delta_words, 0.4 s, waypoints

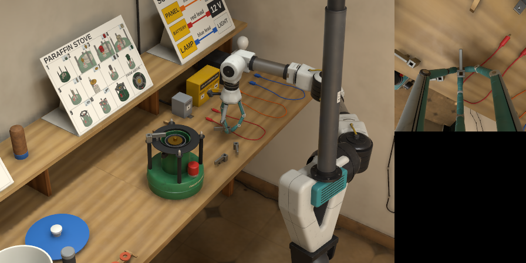R 156 1485 2031, 0 100 0, 52 0 86, 17, tips 0 -14 200, 15 10 200, -11 7 198. Base. Camera 1534, 1 59 80, 100 -2 0

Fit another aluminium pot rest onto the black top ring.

R left 57 up 81 near 97 tipaway 1 cw 19 tipleft 2 close 14t500512496i486488494m511494496 B500500500
